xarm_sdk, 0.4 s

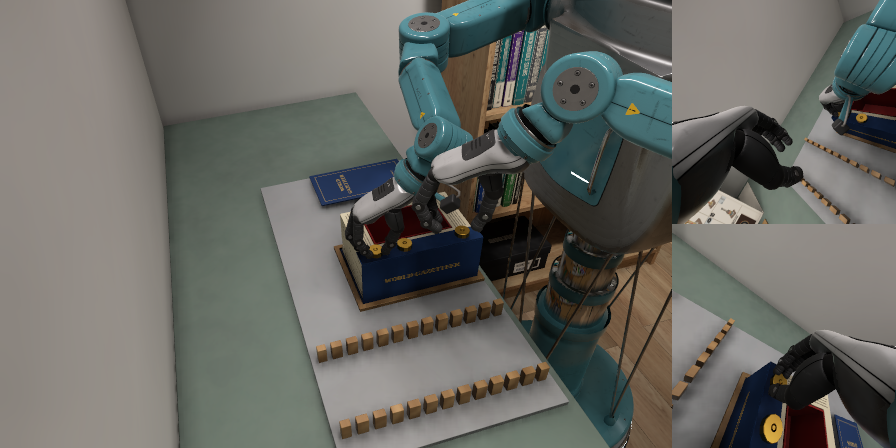R 534 55 128, 0 0 -100, 96 -28 0, 15, tips 15 31 123, 23 59 124, 7 64 125. L 484 229 311, 0 0 -100, -90 43 0, 35, tips 16 -22 124, 24 -72 126, 7 -72 125. Base. Camera 756 698 748, -18 -75 -64, -96 28 -5
right.set_servo_cartesian([533.5, 55.3, 128.0, 180.0, -0.3, 73.8])
right.set_gripper_position(135)
right.move_thumb(15.1, 31.2, 123.5)
right.move_index(23.0, 58.7, 124.5)
right.move_middle(7.0, 64.2, 124.9)
left.set_servo_cartesian([483.6, 229.1, 310.8, -179.9, -0.2, -115.4])
left.set_gripper_position(311)
left.move_thumb(15.5, -21.7, 124.3)
left.move_index(23.8, -71.6, 125.7)
left.move_middle(6.6, -72.0, 125.4)
base.move(0.0, 0.0, 0.0)

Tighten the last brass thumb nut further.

right.set_servo_cartesian([531.7, 53.1, 127.0, 179.7, 0.1, 64.7])
right.set_gripper_position(4)
right.move_thumb(23.1, 62.2, 109.5)
right.move_index(20.9, 43.5, 118.5)
right.move_middle(5.3, 48.6, 118.1)
left.set_servo_cartesian([483.2, 228.4, 311.0, -179.9, -0.1, -115.4])
left.set_gripper_position(313)
left.move_thumb(15.3, -21.4, 124.3)
left.move_index(23.8, -71.5, 125.7)
